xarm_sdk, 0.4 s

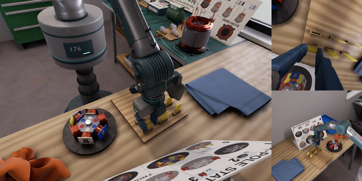R 709 191 869, -3 12 -99, -25 96 12, 29. Camera 994 7 1358, -65 26 -71, 34 94 3
arm.set_servo_cartesian([708.8, 190.7, 869.2, 172.9, 0.0, -165.4])
arm.set_gripper_position(272)

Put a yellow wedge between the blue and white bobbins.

arm.set_servo_cartesian([709.9, 191.1, 888.6, 172.9, 0.0, -165.4])
arm.set_gripper_position(216)
